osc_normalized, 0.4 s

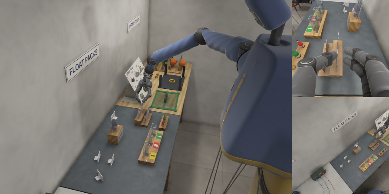R 729 -552 151, 0 77 -64, 100 0 1, 13, tips 0 -18 177, 15 17 178, -15 17 178. Base. Camera 288 994 1103, 22 -84 -50, -96 -27 3

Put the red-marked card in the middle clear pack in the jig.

[-0.048, 0.031, -0.193, -0.011, 0.003, -0.013, 0.83, 0.000, 0.000, 0.000, 0.000, 0.000, 0.000, 0.000, 0.000, 0.000, 0.000, 0.000, 0.000]
